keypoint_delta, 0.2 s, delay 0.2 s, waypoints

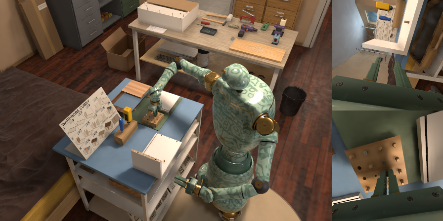R -79 1505 1538, 0 100 1, 48 -1 87, 6. L 62 1489 974, -88 -3 48, -5 100 -2, 34. Base. Camera 1562, 0 69 72, 100 0 0

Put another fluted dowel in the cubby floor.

R500490502503500501497500491 L501500501500499498500499498 B500500500
